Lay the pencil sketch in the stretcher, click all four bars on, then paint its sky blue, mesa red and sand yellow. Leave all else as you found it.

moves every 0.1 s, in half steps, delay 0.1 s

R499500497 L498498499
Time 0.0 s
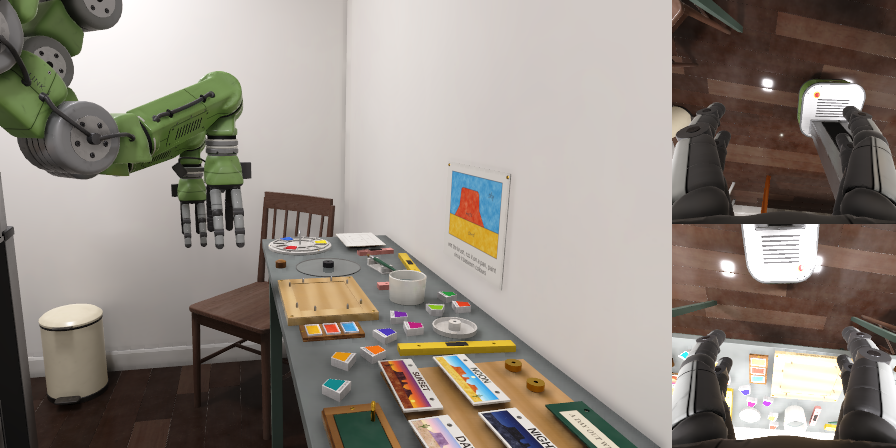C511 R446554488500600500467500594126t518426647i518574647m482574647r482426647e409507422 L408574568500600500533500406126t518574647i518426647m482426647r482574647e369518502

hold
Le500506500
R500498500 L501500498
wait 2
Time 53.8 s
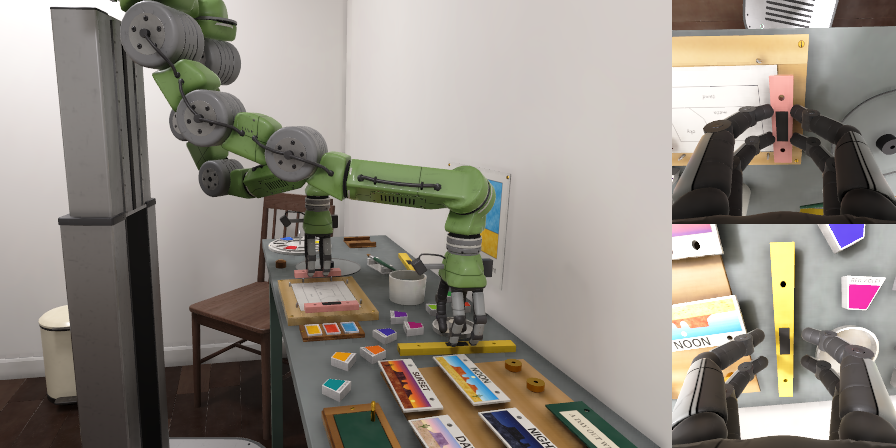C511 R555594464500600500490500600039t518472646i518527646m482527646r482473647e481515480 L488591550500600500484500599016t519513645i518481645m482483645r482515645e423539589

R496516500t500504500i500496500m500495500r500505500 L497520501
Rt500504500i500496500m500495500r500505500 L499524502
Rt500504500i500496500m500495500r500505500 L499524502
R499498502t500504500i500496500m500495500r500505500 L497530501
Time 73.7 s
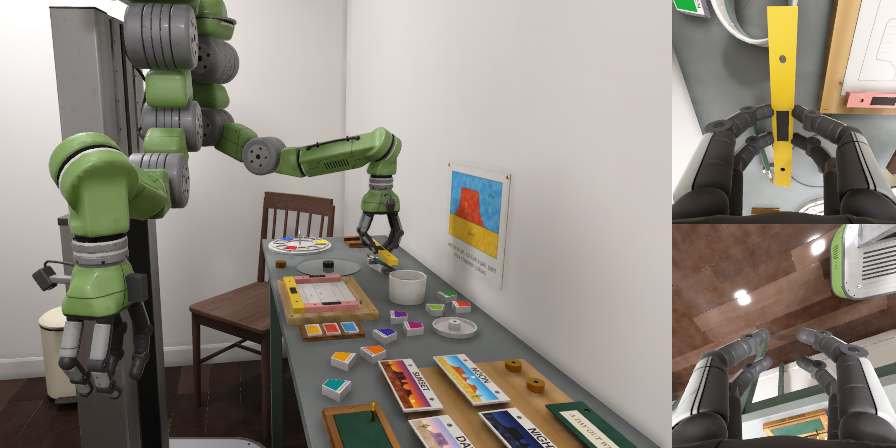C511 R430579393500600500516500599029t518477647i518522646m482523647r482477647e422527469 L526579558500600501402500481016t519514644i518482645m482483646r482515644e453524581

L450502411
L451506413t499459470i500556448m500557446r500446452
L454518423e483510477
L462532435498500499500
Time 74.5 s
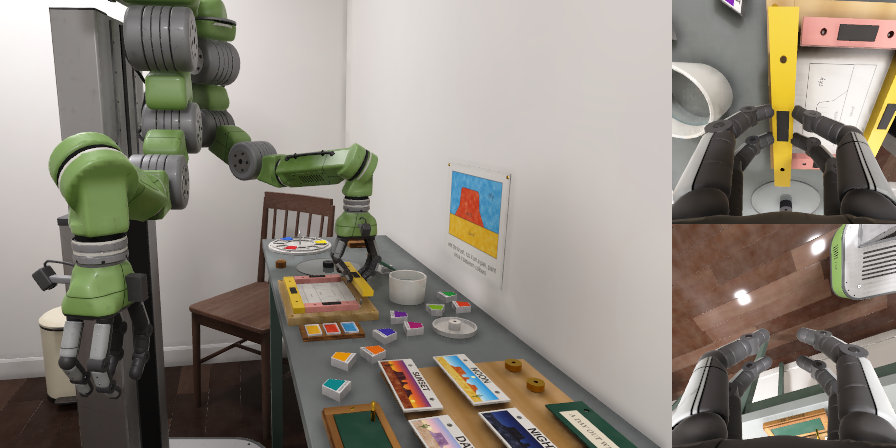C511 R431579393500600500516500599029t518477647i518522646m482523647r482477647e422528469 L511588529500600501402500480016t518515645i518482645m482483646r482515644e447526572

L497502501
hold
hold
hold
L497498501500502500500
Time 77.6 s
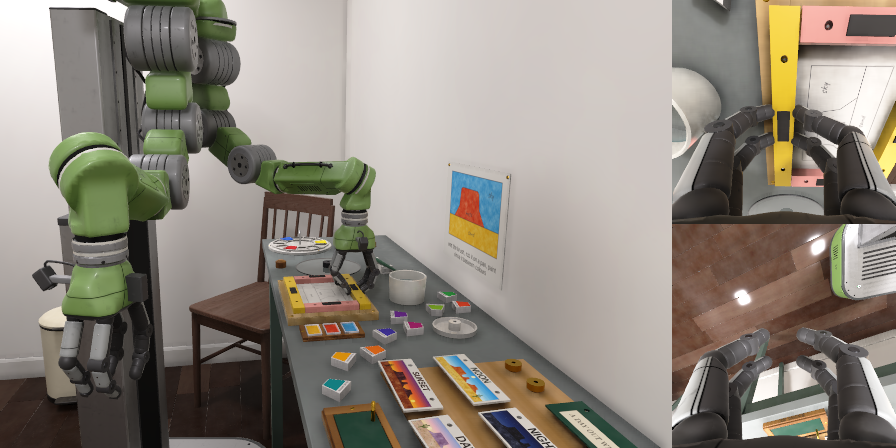C511 R431579393500600500516500599029t518477647i518522646m482523647r482477647e422528469 L510595529500600500402500481016t519515644i518483644m482484645r482516644e446528572

hold
Lt500467480i500545470m500546468r500456469
L497496501t500490496i500516494m500516494r500484494
L497494501t500501500i500500501m500500501r500500501
Lt500501500i500499500m500499500r500501500
Lt500501499m500499499r500501499
L497498501t500501499i500500499m500500499r500500499
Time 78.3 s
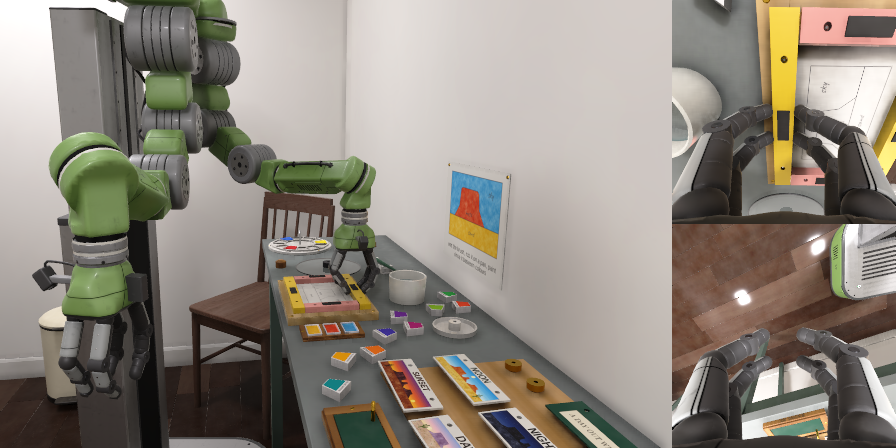C511 R431579393500600500516500599029t518477647i518522646m482523647r482477647e422528469 L510594529500600501402500481022t519518645i518480646m482480646r482518646e446528572

hold
Li500501499
L499492502i500502499m500502499
L499470504t500499500
L501446515501498498500
L507434543502496490500t500500501i500500501m500498500r500501500
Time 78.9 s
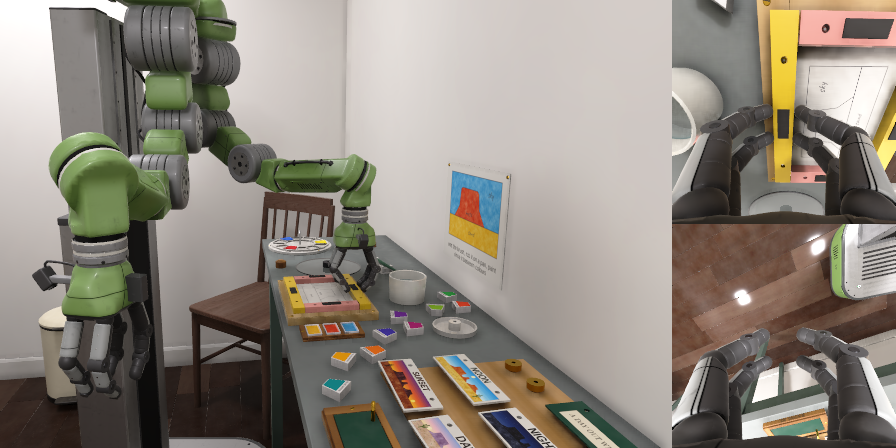C511 R431579393500600500516500599029t518477647i518522646m482523647r482477647e422528469 L510592529500600500402500482022t519519644i518480645m482481645r482518645e446528572

L513440575504492484500t500503502i500498501m500497501r500503501
L517464598505490481500t500504502i500497501m500496501r500504501
L521488610508490479500i500497501
L522504613508490479500t500502501m500498501r500502501
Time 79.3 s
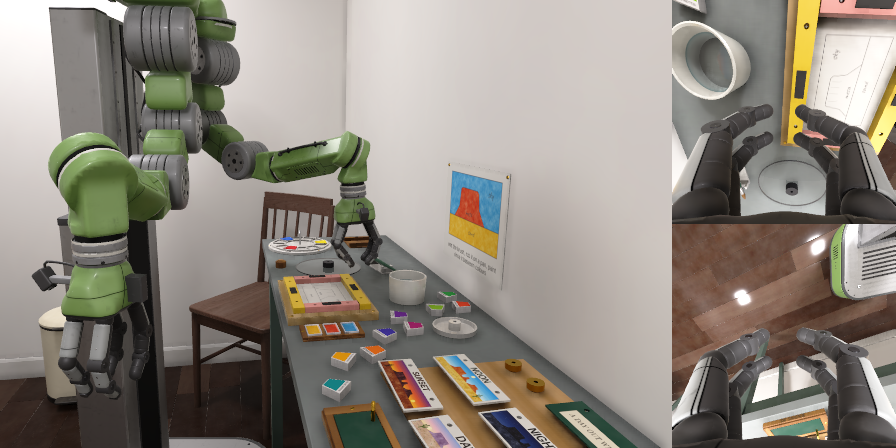C511 R430579393500600500516500599029t518477647i518522646m482523647r482477647e422528469 L513580542510599502403510477025t519520646i518480645m482479646r482520646e440527579

L522506613508490479500
L522506613508490478500t500501500
L522506613508490478500
L522506613508490478500
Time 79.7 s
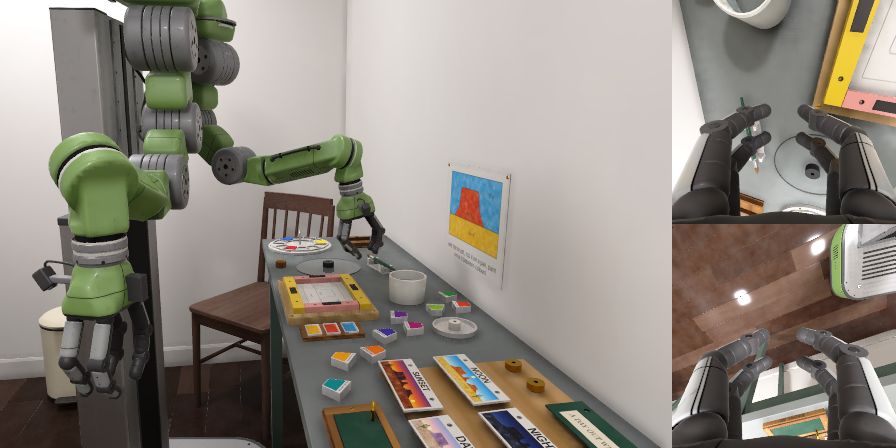C511 R431579393500600500516500599029t518477647i518522646m482523647r482477647e422528469 L518581566524597508408525471029t519522647i518478646m482477647r482523647e431531587

Re500498500 L520504608508490479500e468524518
L516504589506492483500
L510504564505494487500
L507502533
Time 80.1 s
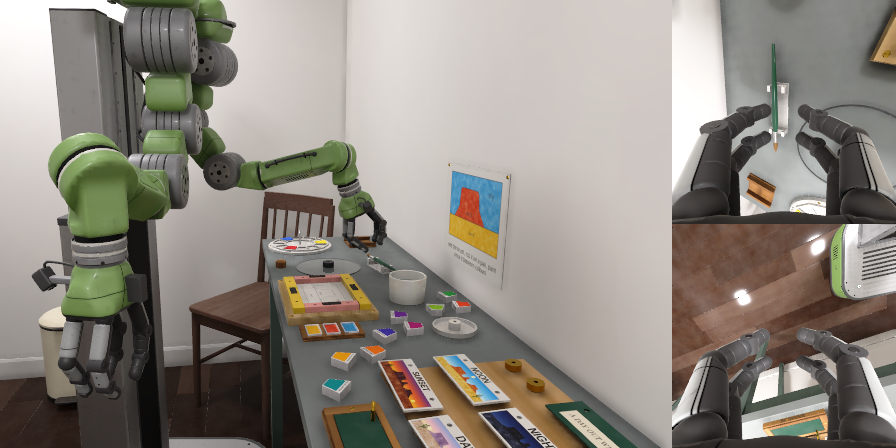C511 R430579394500600500516500599029t518477647i518522646m482523647r482477647e422527469 L523582587536592514414539466029t519523646i518478646m482477647r482523647e425535590

L502502511
hold
hold
hold
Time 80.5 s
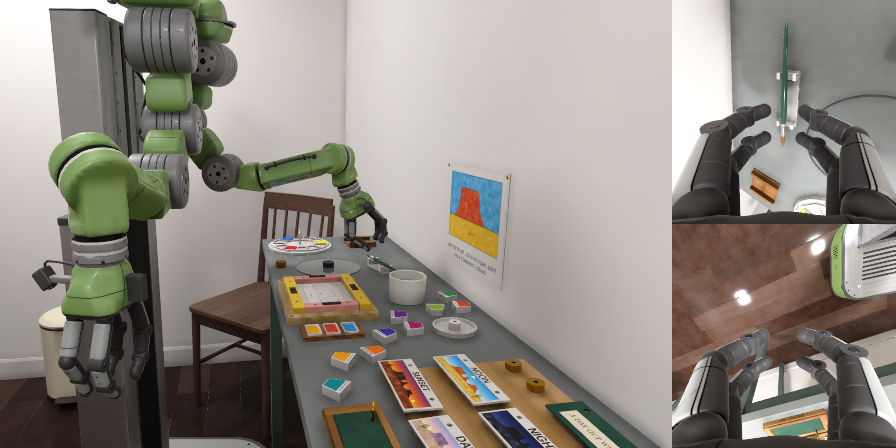C511 R430579393500600500516500599029t518477647i518522646m482523647r482477647e422527469 L524582591539591516416542466029t519523646i518478646m482477647r482523647e424536591

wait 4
L500500500
hold
hold
L499502502m500501500r500499500
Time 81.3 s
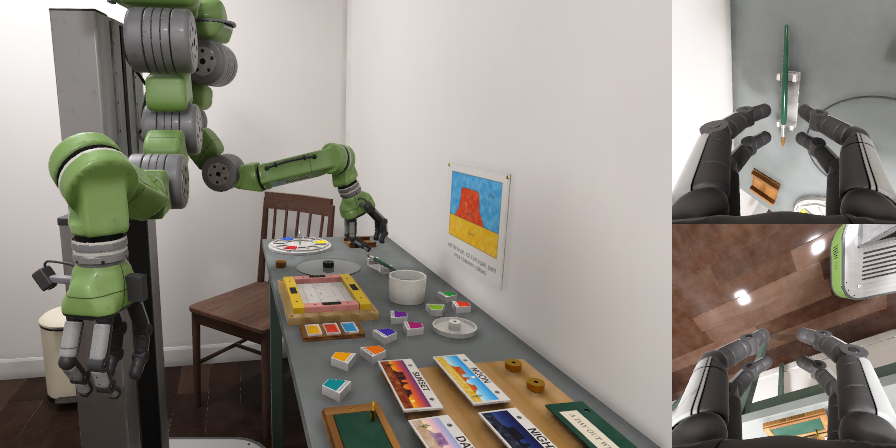C511 R430579393500600500516500599029t518477647i518522646m482523647r482477647e422527469 L524582591539591516416542466029t519523646i518478646m482477647r482523647e424536591

L506518507
L514538509t500488496i500518494m500519493r500481493
L520550510t500499500i500501500m500502500r500498500
L522548510t500492498i500512497m500513496r500488496
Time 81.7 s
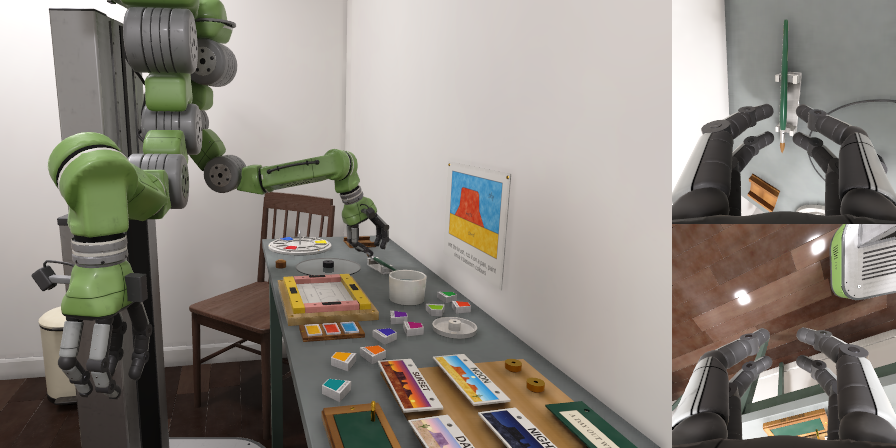C511 R430579393500600500516500599029t518477647i518522646m482523647r482477647e422527469 L526588592539591516416542466017t519517645i518485644m482485644r482514644e425537591

L518542509t500478490i500529484m500529484r500471484
L512532509t500498499i500504499m500504499r500497499
L504516506t500508504i500488505m500488505r500512505
Lm500486506
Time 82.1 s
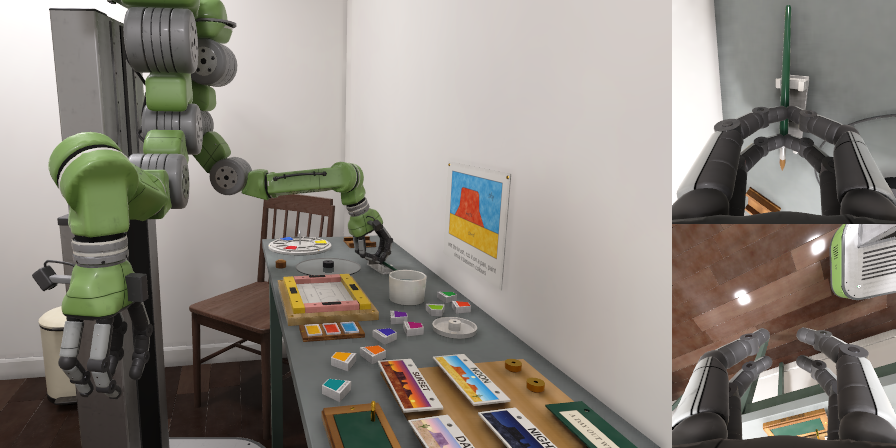C511 R430579393500600500516500599029t518477647i518522646m482523647r482477647e422527469 L530595593539591516416542466000t519510643i518496641m482494641r482507641e429538591

Li500486506m500486506r500510504
Li500495501
Lm500498500
hold
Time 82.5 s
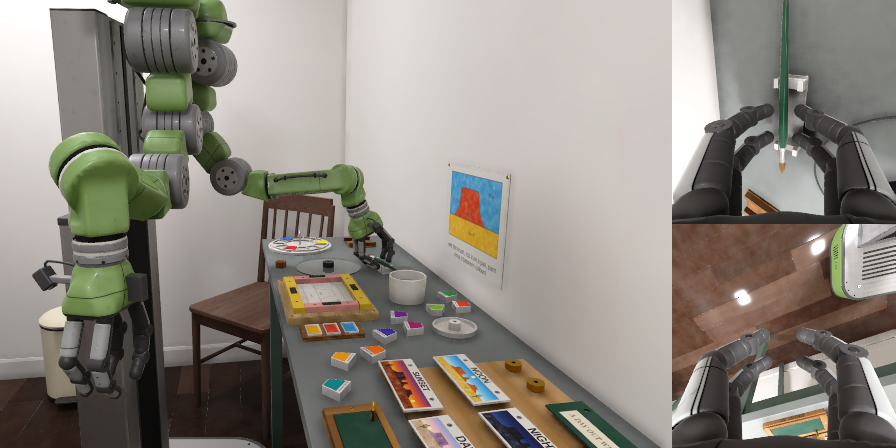C511 R431579394500600500516500599029t518477647i518522646m482523647r482477647e422527469 L530596594539591516416542466022t519519647i518480647m482480647r482519647e429538591

hold
Lm500501500
hold
L497500501
hold
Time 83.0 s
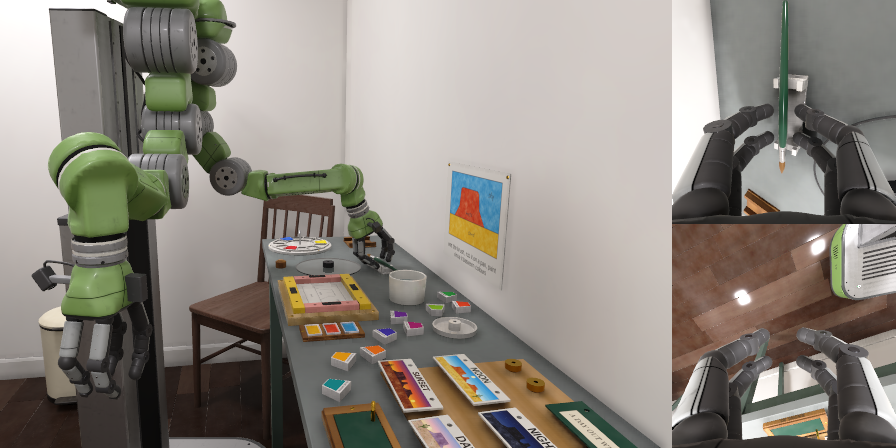C511 R430579393500600500516500599029t518477647i518522646m482523647r482477647e422527469 L530596594539591516416542466022t519519647i518481646m482481647r482519647e429538591

hold
hold
Lt500494500i500505500m500505500r500495500
hold
Lt500494500m500505500r500494500
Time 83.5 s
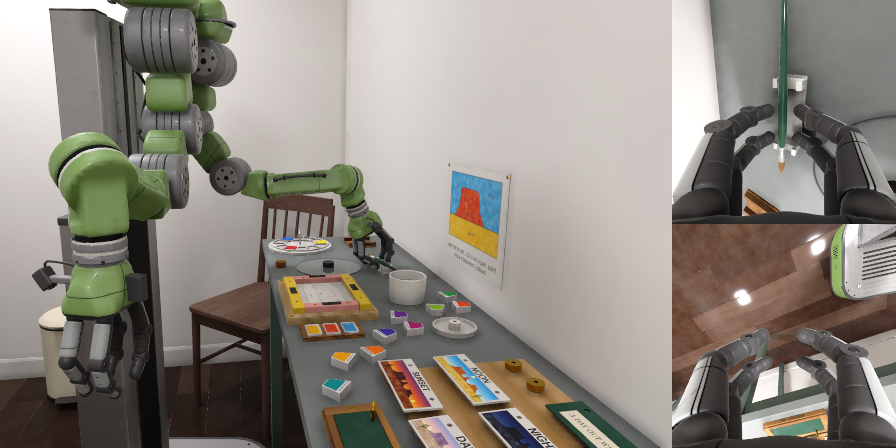C511 R430579393500600500516500599029t518477647i518522646m482523647r482477647e422527469 L530596594539591516416542466018t519516647i518482646m482483647r482517647e429538591

Lt500494500i500505500m500505500r500494500
Lt500494500i500505500m500505500r500494500
Lt500494500i500505500m500506500r500494500
Lt500498499i500502499m500503499r500498499
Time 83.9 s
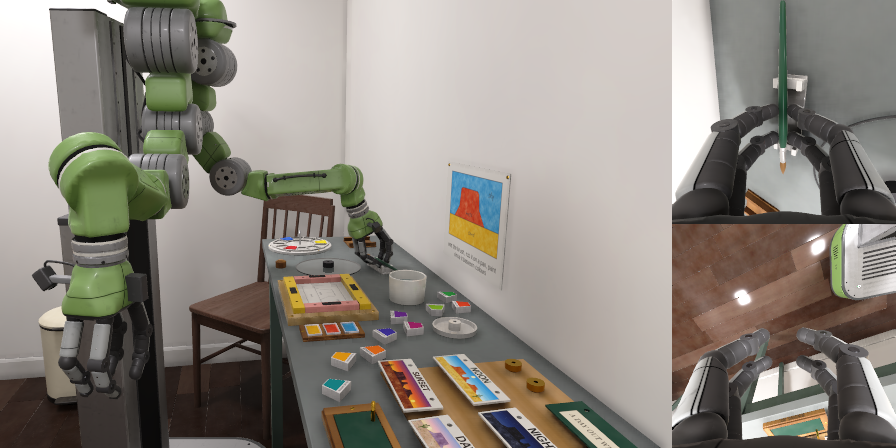C511 R430579393500600500516500599029t518477647i518522646m482523647r482477647e422527469 L530596594539591516416542466008t519510648i518487647m482487647r482511647e429538591

Lt500495497i500507497m500508497r500493497
Lt499492495i500512494m500512494r500489494
Li500511495m500511495r500489495
Lt500493497
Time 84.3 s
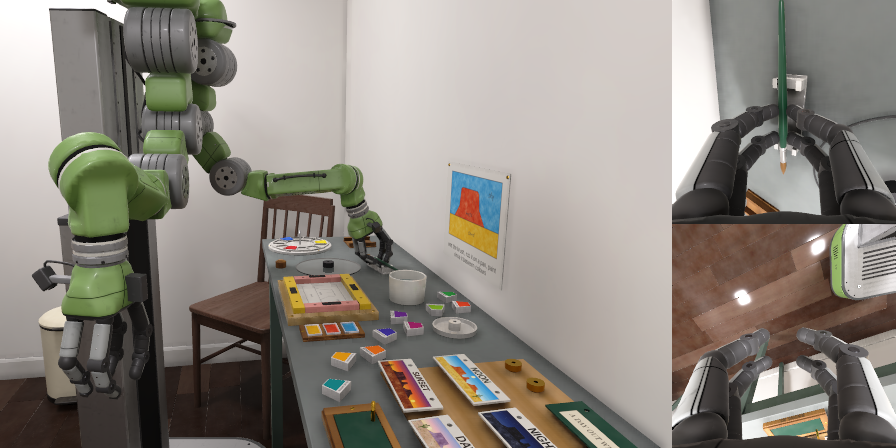C511 R430579393500600500516500599029t518477647i518522646m482523647r482477647e422527469 L530596594539591516416542466006t519509646i518487646m482488647r482510647e429538591

Li500510496r500490496
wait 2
Lt500486494i500519492m500520491r500481491
L499494502t500478487i500531482m500532481r500469481
L498476499498500499500t500474484i500537476m500537475r500463475
L500452496496502499500m500537475
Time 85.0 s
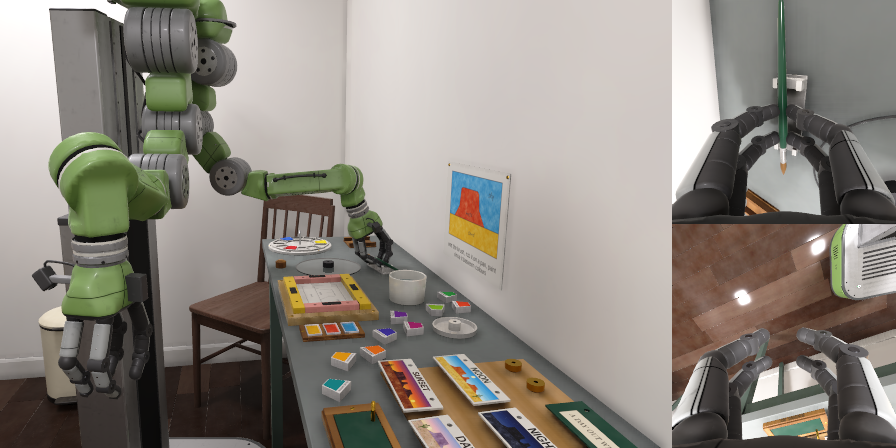C511 R430579393500600500516500599029t518477647i518522646m482523647r482477647e422527469 L530596594539591516416542466004t519508646i518488646m482489646r482510646e429538591

L502426484491504501500i500537476r500464476
L503414469484508503500
L506414451476512502500
L507426436467518503500
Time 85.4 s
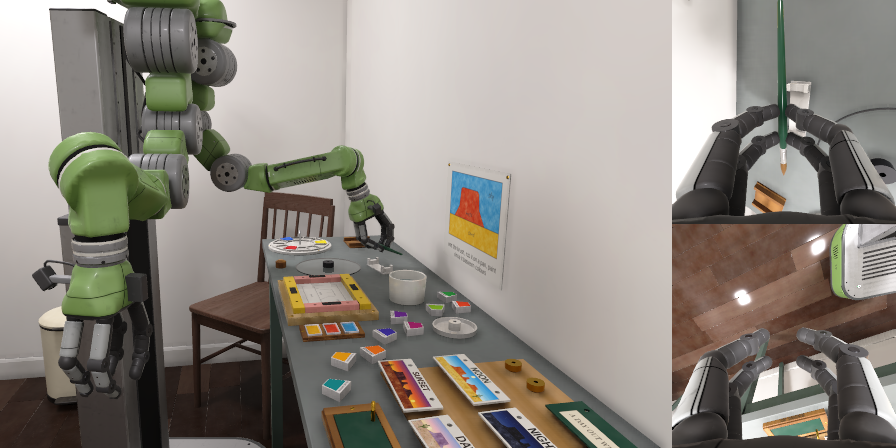C511 R430579394500600500516500599029t518477647i518522646m482523647r482477647e422527469 L530583590539592509415540466004t519508646i518488646m482489646r482509646e430535591

L508444422459522506500
L511462412456526509500
L513472407454528509500
L512478404452530510500
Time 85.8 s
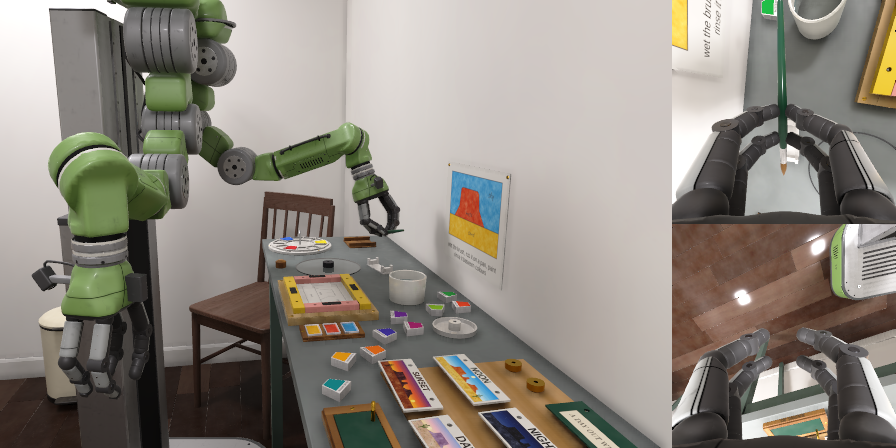C511 R430579393500600500516500599029t518477647i518522646m482523647r482477647e422527469 L532570573535591480409529470004t519508646i518488646m482489646r482509646e435531591

L513480402452532510500
L513480402451532512500
L513482402453534512500
L513484402453534512500
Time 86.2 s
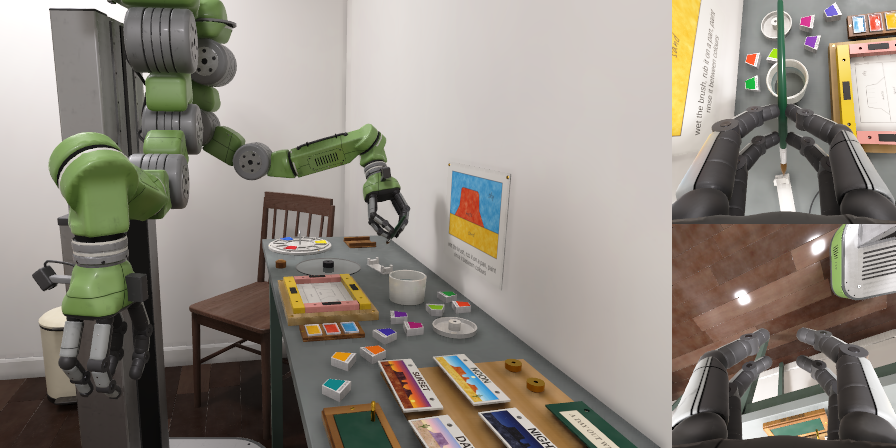C511 R430579393500600500516500599029t518477647i518522646m482523647r482477647e422527469 L535566552521581445402514484004t519508646i518488646m482489646r482509646e446528590

L515488401454534515500
L514488405456534514500
L512488423464528510500
L505490446474520507500
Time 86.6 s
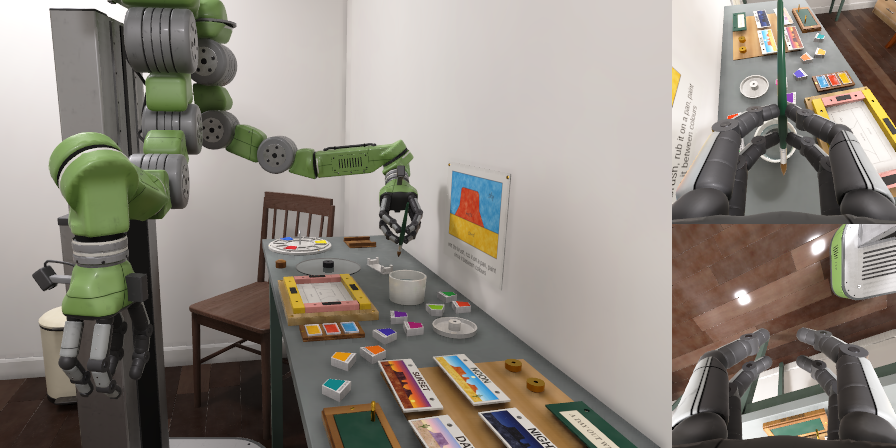C511 R431579393500600500516500599029t518477647i518522646m482523647r482477647e422527469 L537563531497561421400502506004t519508646i518488646m482489646r482509646e463523588

L500494470483510504500
hold
hold
hold
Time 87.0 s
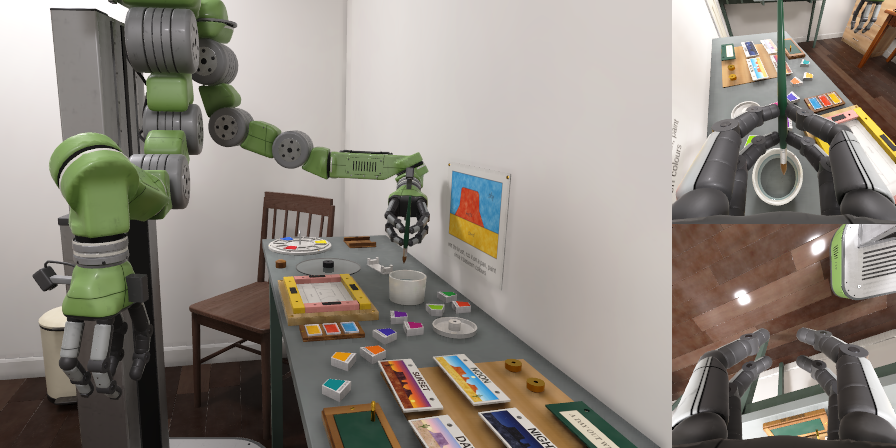C511 R431579393500600500516500599029t518477647i518522646m482523647r482477647e422527469 L538562523487550414401500515004t519508646i518488646m482489646r482509646e470520586

hold
hold
L501500503
hold
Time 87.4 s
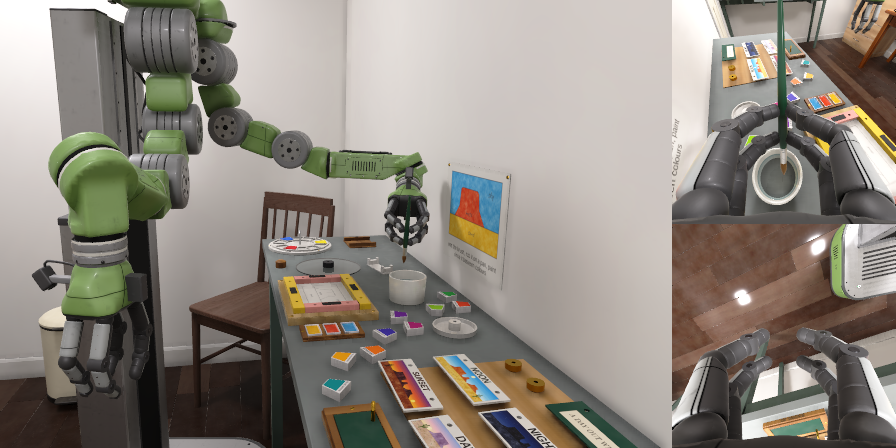C511 R430579393500600500516500599029t518477647i518522646m482523647r482477647e422527469 L538562523487550414401500515004t519508646i518488646m482489646r482509646e470520586

hold
hold
L497516503
L499534504
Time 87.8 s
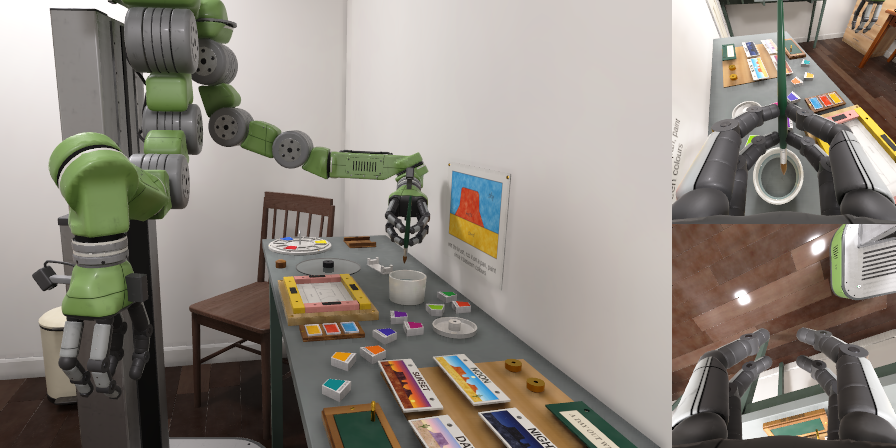C511 R430579393500600500516500599029t518477647i518522646m482523647r482477647e422527469 L538562523487550414401500515004t519508646i518488646m482489646r482509646e470520586

L499556504
L499564504
L499558504
L497540503
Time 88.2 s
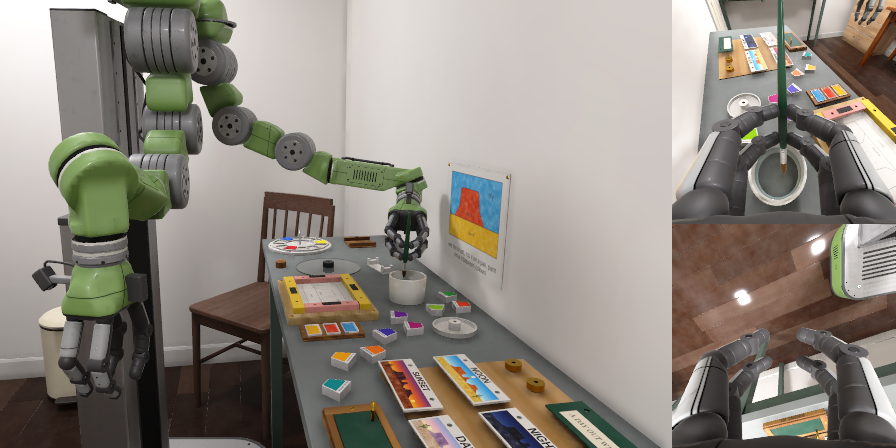C511 R431579393500600500516500599029t518477647i518522646m482523647r482477647e422527469 L538572523487549414401500515004t519508646i518488646m482489646r482509646e473521586

L483522504501500498500
L475510504
L504502500
L536498496
